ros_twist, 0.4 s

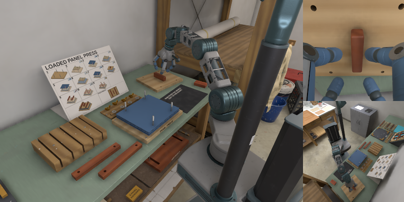R 752 -179 96, 29 3 -96, 58 78 21, 56, tips 0 -37 158, 38 0 157, 0 37 157, -37 0 158. Base. Camera -270 623 666, 69 -49 -54, -56 -82 2

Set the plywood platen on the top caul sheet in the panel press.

twist: {linear: {x: 0.025, y: 0.019, z: -0.070}, angular: {x: 0.00, y: 0.00, z: 0.04}}
gripper: {position: 0.056}
thumb: {thumb_x: 0.000, thumb_y: 0.000, thumb_z: 0.000}
index: {index_x: 0.000, index_y: 0.000, index_z: 0.000}
middle: {middle_x: 0.000, middle_y: 0.000, middle_z: 0.000}
ring: {ring_x: 0.000, ring_y: 0.000, ring_z: 0.000}
cmd_vel: {linear: {x: 0.000, y: 0.000}, angular: {z: 0.000}}
